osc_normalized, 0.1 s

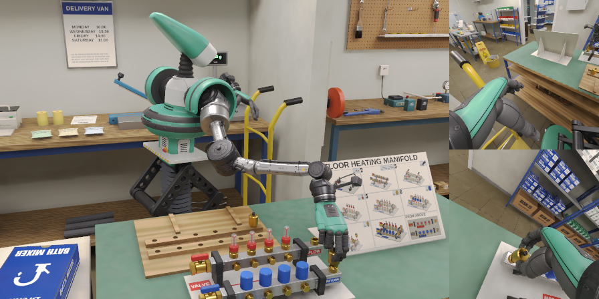R 11 -877 115, -1 -1 -100, -41 -91 2, 24, tips 15 27 124, 24 66 125, 6 65 125, -10 43 56, -22 42 51. L 336 22 263, -39 -38 -84, -66 75 -3, 96, tips 15 12 123, 21 -106 124, 4 -106 125, -13 -107 122, -28 -104 102. Base. Camera -764 -1533 724, 51 80 -31, 84 -54 1

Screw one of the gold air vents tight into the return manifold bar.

[-0.003, 0.000, -0.002, 0.001, 0.002, -0.279, 0.80, 0.000, 0.000, 0.000, 0.000, 0.000, 0.000, 0.000, 0.000, 0.000, 0.000, 0.000, 0.000, 0.000, 0.000, 0.000, 0.000, 0.000, 0.000, 0.000, 0.000, 0.000, -1.00, 0.000, 0.000, 0.000, 0.000, 0.000, 0.000, 0.000, 0.000, 0.000, 0.000, 0.000, 0.000, 0.000, 0.000, 0.000, 0.000, 0.000, 0.000]
